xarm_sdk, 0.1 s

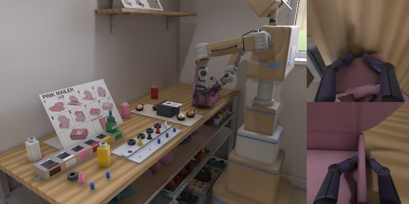R 477 -124 23, 74 13 -66, 18 -98 1, 4, tips 0 -6 145, 0 15 146. L 391 174 41, 10 -10 -99, 99 0 10, 23, tips 0 19 145, 0 -21 147. Base. Camera -286 1677 578, 56 -77 -31, -81 -58 -1
right.set_servo_cartesian([477.3, -123.7, 23.2, 179.4, -48.5, 11.1])
right.set_gripper_position(26)
right.move_thumb(0.0, -5.6, 145.0)
right.move_index(0.0, 14.8, 146.0)
left.set_servo_cartesian([390.6, 174.0, 40.6, 174.0, 5.7, 89.5])
left.set_gripper_position(158)
left.move_thumb(0.0, 19.2, 145.3)
left.move_index(0.0, -20.8, 146.9)
base.move(0.0, 0.0, 0.0)

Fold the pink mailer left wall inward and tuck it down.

right.set_servo_cartesian([476.6, -121.9, 19.1, 179.7, -49.1, 11.1])
right.set_gripper_position(0)
right.move_thumb(0.0, 4.1, 140.4)
right.move_index(0.0, -4.2, 138.0)
left.set_servo_cartesian([393.3, 165.4, 52.3, 167.5, 4.2, 81.5])
left.set_gripper_position(177)
left.move_thumb(0.0, 22.4, 146.4)
left.move_index(0.0, -20.7, 147.0)
base.move(0.1, -0.1, 0.0)
